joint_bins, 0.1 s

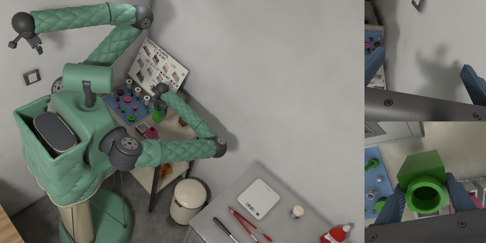R joints 71 24 -86 116 -108 94 -93, 591 65 136, 0 -1 -100, 5 -100 1, 56. L joints 134 -14 9 137 -149 -96 -158, 7 363 749, 23 51 -83, -12 86 50, 110. Torso joints 757. Base. Camera -418 -879 1713, 52 38 -76, 72 -68 15

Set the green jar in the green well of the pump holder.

128 128 128 128 129 128 128 117 128 128 128 128 128 128 128 255 128 128 128 128
